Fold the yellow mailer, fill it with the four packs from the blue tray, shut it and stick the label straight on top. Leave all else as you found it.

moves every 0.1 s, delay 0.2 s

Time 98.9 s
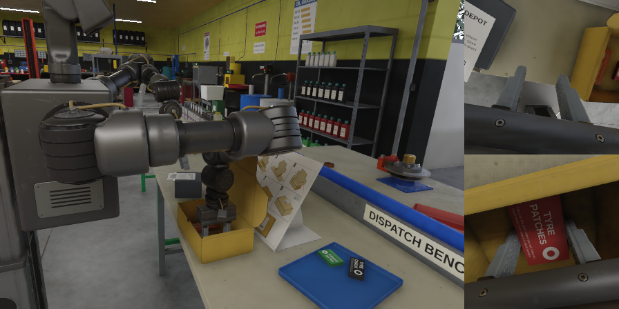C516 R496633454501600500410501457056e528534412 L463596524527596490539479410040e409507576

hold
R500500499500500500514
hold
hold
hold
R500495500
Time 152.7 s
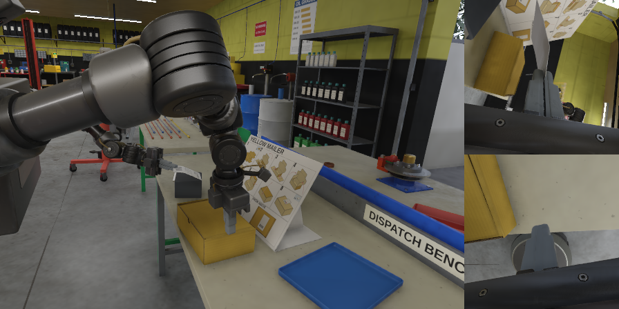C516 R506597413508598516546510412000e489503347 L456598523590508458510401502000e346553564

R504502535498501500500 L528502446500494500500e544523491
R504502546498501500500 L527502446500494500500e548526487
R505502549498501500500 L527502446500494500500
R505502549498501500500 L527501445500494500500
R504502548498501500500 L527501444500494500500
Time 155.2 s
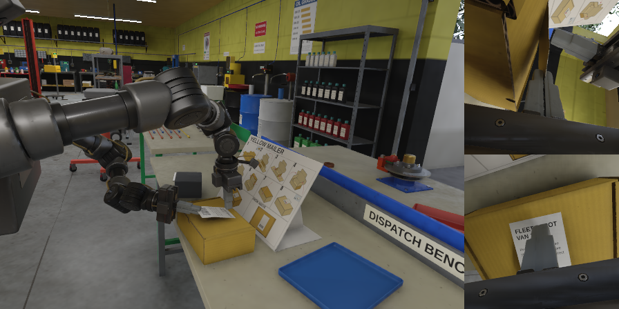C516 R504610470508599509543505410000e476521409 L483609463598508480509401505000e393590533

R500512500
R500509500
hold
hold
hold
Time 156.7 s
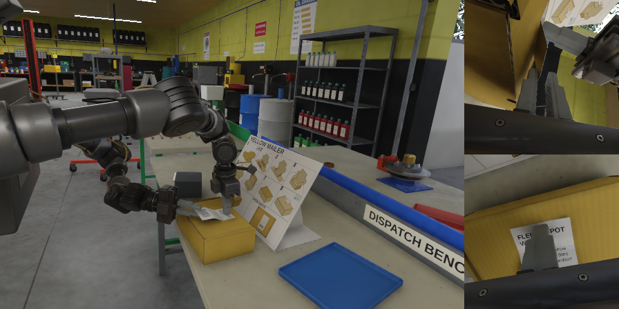C516 R504614470508599509543505410000e475523410 L484609463598508480509401504012e393589533

L489497501
L481496504
R500506499 L473493508
R500501499 L471490513
R497495498 L471486518e476492519
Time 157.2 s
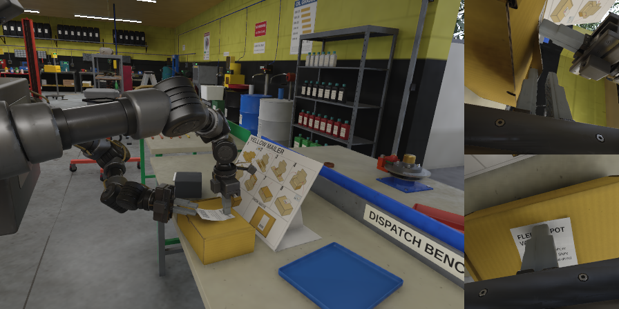C516 R504614470508599509543505410000e475523410 L478607463598508480509401504012e388590536

R489489494 L472481523e475485523
R481487490 L476480522
R476493487 L483486516
R479503488 L491493508
R488511492
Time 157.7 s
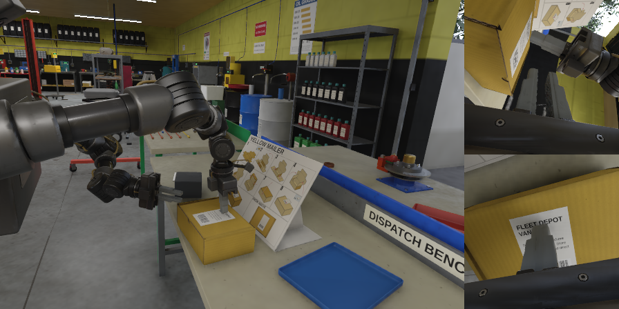C516 R499610468508599509543505410000e478518405 L465600473598508480509401504012e377585546

R496514497
R498513499
R499507500
R499501500
R496495499
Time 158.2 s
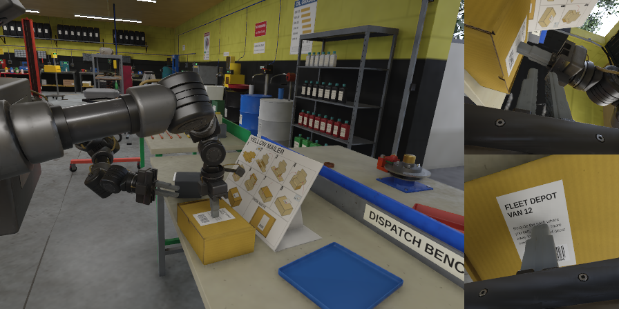C516 R495614465508599509543505410000e479520403 L464599474598508480509401504012e376584546

R490489495
R484486491
R479493488
R480502489
R488511493
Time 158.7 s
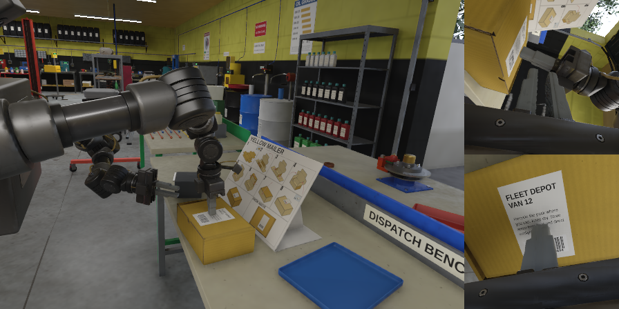C516 R490610463508599509543505410000e481517400 L464599474598508480509401504012e376584546

R496514497
R499513500
R500509500
hold
hold
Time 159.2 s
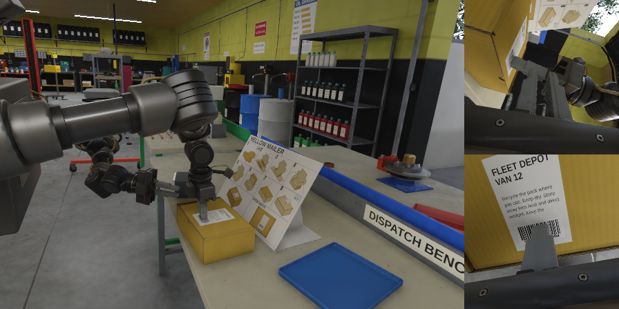C516 R486614461508599509543505410000e482519399 L464599474598508480509401504012e376584546

hold
hold
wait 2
L502500501
hold
hold
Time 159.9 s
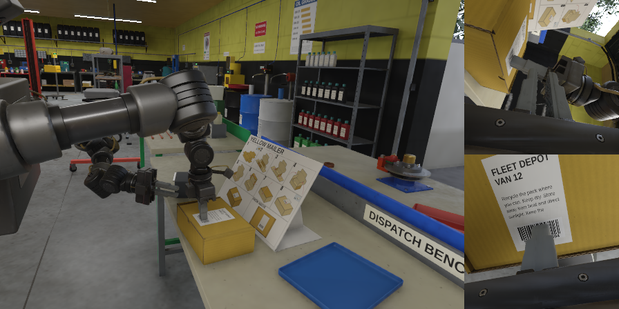C516 R486614461508599509543505410000e482519399 L464599474598508480509401504012e376584546

hold
R500498500500500500540 L498496504500500500538
R500489499500500500540 L496491508
R501475494500500500540 L493485513
R503462486500500500540e502470482 L490481515
R507454472500500500528e506463469 L489479516
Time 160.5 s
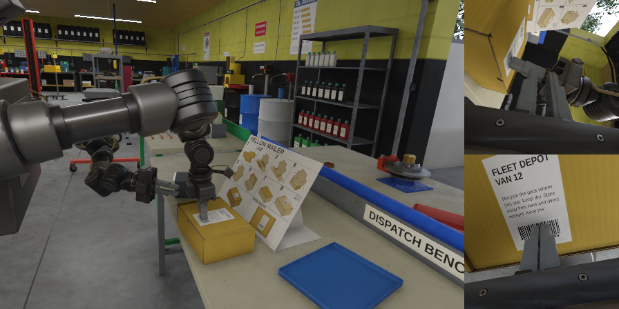C516 R486612461508599509543505410015e482516398 L464597476598508480509401504025e374582549

R511452461e508462458 L491481514
R510460461 L495488509
R508469469 L498494505
R504483482
R502493494
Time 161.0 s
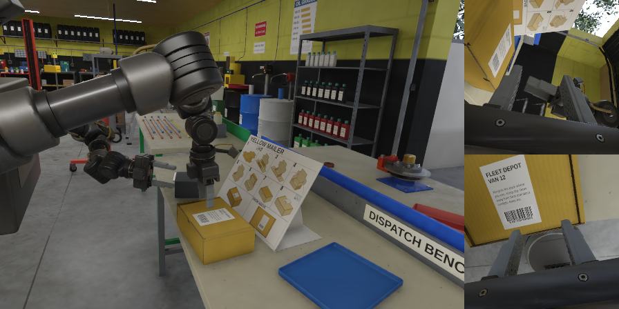C516 R489592446508599509543505410050e484501381 L460589483598508480509401504050e369574554

hold
hold
hold
R500500499
hold
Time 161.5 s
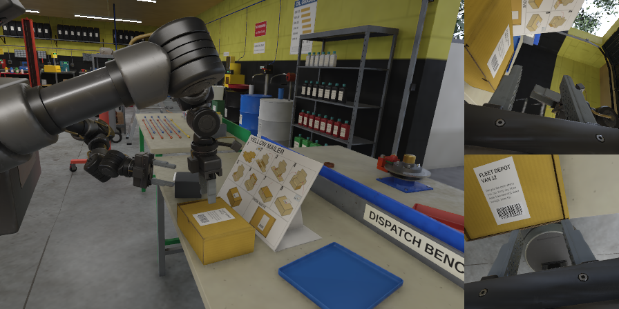C516 R490589444508599509543505410050e484500379 L460589483598508480509401504050e369574555

L499500499
hold
hold
hold
hold
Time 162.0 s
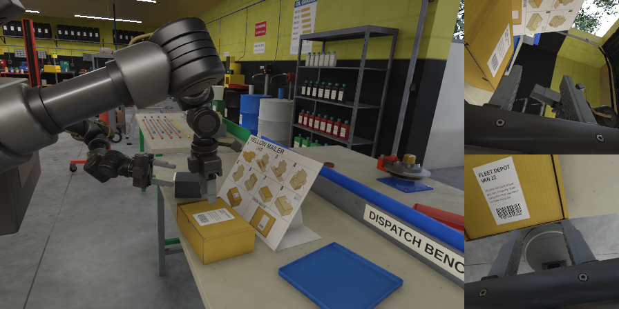C516 R490589444508599509543505410050e484500379 L460589483598508480509401504050e369574554

hold
hold
hold
hold
hold
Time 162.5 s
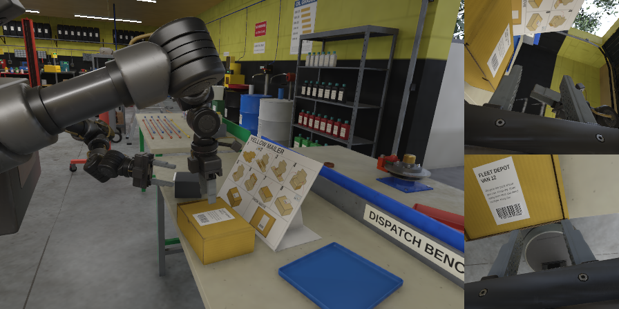C516 R490589444508599509543505410050e484500379 L460589483598508480509401504050e369574554

hold
hold
hold
hold
hold
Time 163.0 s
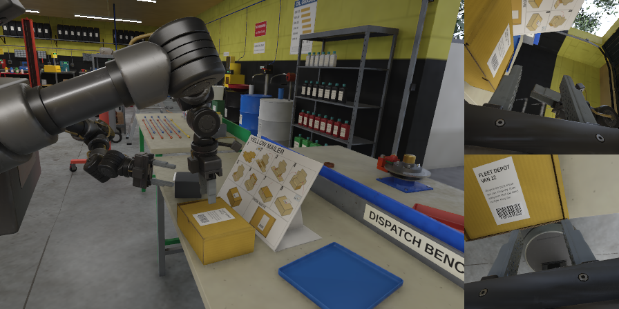C516 R490589444508599509543505410050e484500379 L460589483598508480509401504050e369574554

done
